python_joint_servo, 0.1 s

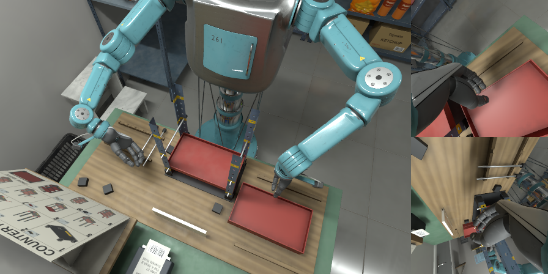R joints 64 26 -57 42 -64 77 -37, 604 -145 1024, 49 86 -15, -64 24 -73, 16, tips 15 31 124, 24 62 125, 7 62 125. L joints 93 47 -119 84 100 -64 -141, 485 329 947, 51 1 -86, 86 11 50, 16, tips 15 -31 125, 24 -62 126, 6 -62 125. Torso joints 416. Base. Camera 831 216 1785, -46 -20 -86, -39 92 -1
right.servo_j([1.119, 0.459, -1.003, 0.725, -1.114, 1.350, -0.649])
right.gripper.move(0.016)
right.move_thumb(0.015, 0.031, 0.124)
right.move_index(0.024, 0.062, 0.125)
right.move_middle(0.007, 0.062, 0.125)
left.servo_j([1.628, 0.823, -2.080, 1.471, 1.753, -1.123, -2.466])
left.gripper.move(0.016)
left.move_thumb(0.015, -0.031, 0.125)
left.move_index(0.024, -0.062, 0.126)
left.move_middle(0.006, -0.062, 0.125)
torso.move(0.416)
base.move(0.000, 0.000, 0.000)

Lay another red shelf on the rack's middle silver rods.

right.gripper.move(0.017)
right.move_thumb(0.016, 0.031, 0.124)
right.move_index(0.024, 0.061, 0.125)
left.servo_j([1.608, 0.766, -2.075, 1.350, 1.816, -1.252, -2.619])
left.move_index(0.024, -0.062, 0.125)
left.move_middle(0.006, -0.063, 0.125)
